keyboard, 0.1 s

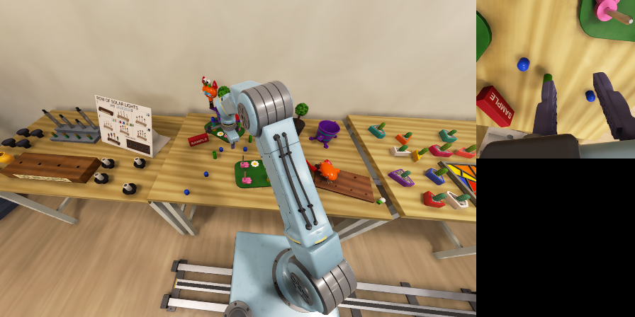R -42 554 563, 0 100 0, 39 0 -92, 37. Base. Camera 693, 0 78 63, 100 0 0

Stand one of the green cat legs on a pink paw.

> a23 f6 w4
